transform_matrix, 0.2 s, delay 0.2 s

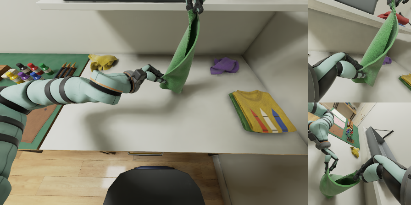R 531 -96 1135, 0 0 -100, 55 83 0, 0, tips 7 42 102, 16 26 97, 3 47 107. L 492 -33 950, 7 -85 -53, -100 -7 -2, 0, tips 12 -33 106, 19 -43 106, 3 -42 106. Base. Head 0 41. Camera 220 0 1222, 53 0 -85, 0 -100 0
right matrix: -0.832 0.554 -0.002 0.531 0.554 0.832 -0.002 -0.096 0.001 -0.003 -1.000 1.135; gripper: 0.000; thumb: 0.007 0.042 0.102; index: 0.016 0.026 0.097; middle: 0.003 0.047 0.107
left matrix: 0.021 -0.998 0.066 0.492 -0.526 -0.067 -0.848 -0.033 0.850 -0.017 -0.526 0.950; gripper: 0.000; thumb: 0.012 -0.033 0.106; index: 0.019 -0.043 0.106; middle: 0.003 -0.042 0.106
base: 0.000 0.000 0.000
head: 0.001 0.722

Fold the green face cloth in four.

right matrix: -0.875 0.485 -0.001 0.529 0.485 0.875 -0.002 -0.101 0.000 -0.002 -1.000 1.125; thumb: 0.019 0.075 0.078; index: 0.015 0.016 0.090; middle: 0.004 0.027 0.096
left matrix: -0.001 -0.999 0.049 0.496 -0.626 -0.038 -0.779 0.001 0.779 -0.031 -0.626 0.972; thumb: 0.015 -0.059 0.095; index: 0.016 -0.026 0.099; middle: 0.004 -0.035 0.102
head: 0.000 0.722
